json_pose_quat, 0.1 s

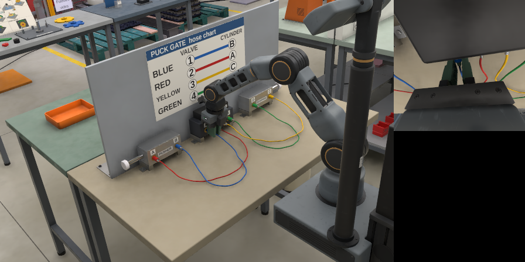R 583 83 59, 15 1 -99, 3 -100 0, 13. Base. Camera -538 1022 911, 69 -53 -50, -64 -76 -9
{"arm": {"position": [0.583, 0.083, 0.059], "rotation": [0.003, -0.997, -0.013, -0.077], "gripper": 0.013}, "base": [0.000, 0.000, 0.000]}

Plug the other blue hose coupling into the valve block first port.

{"arm": {"position": [0.595, 0.083, 0.060], "rotation": [0.003, -0.997, -0.013, -0.081], "gripper": 0.000}}
